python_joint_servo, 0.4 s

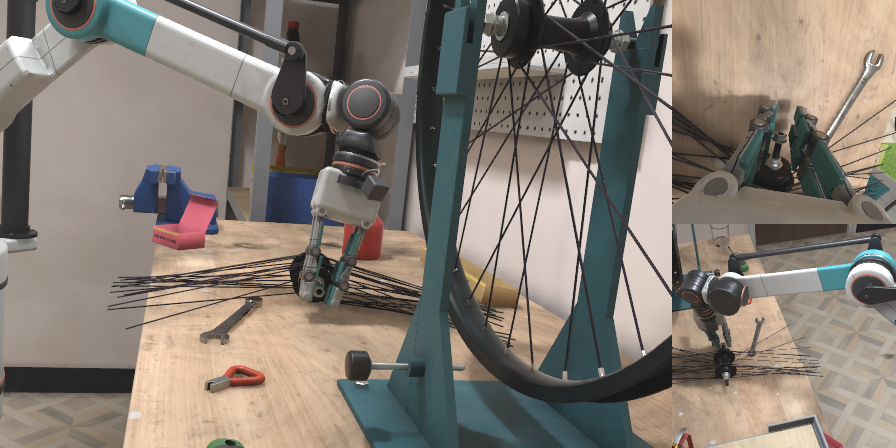R joints -13 52 107 -15 95 -118, 799 116 42, -3 -27 -96, -75 -63 20, 23. Torso joints 18. Camera 1303 -673 275, -52 84 -15, 84 54 10
arm.servo_j([-0.232, 0.905, 1.874, -0.259, 1.661, -2.063])
arm.gripper.move(0.023)
torso.move(0.018)

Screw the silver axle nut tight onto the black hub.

arm.servo_j([-0.118, 0.606, 2.189, 0.097, 1.080, -2.125])
